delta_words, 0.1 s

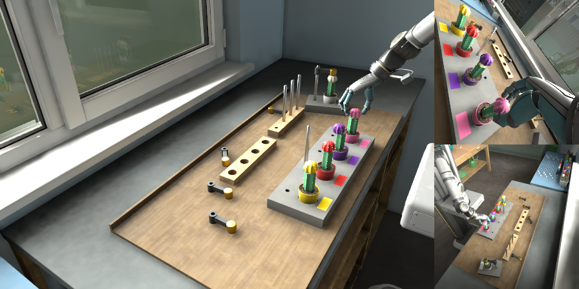R 389 477 952, 0 100 0, -100 0 10, 33, tips 12 17 105, 20 63 105, 5 63 105. Base. Camera 615, -3 52 86, 100 5 0

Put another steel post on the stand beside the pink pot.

R left 2 up 19 away 3 cw 1 open 6t500496500i500503500m500503500 B500500500
